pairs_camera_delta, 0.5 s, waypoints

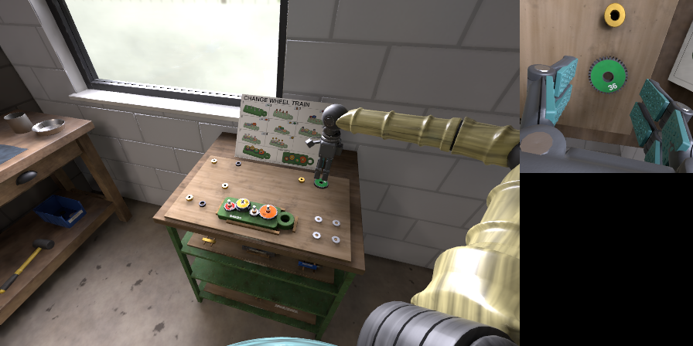R 253 -11 925, -1 77 64, 37 -59 72, 73. Base. Head -29 40. Camera 675, 0 -77 -64

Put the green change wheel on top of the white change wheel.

position x=+6 y=+17 z=+18 rotation rx=+0.4 ry=+0.3 rz=-0.2 | base forward=+0 left=+0 turn_left=+0.0 | head pan=+0.1 tilt=+0.0
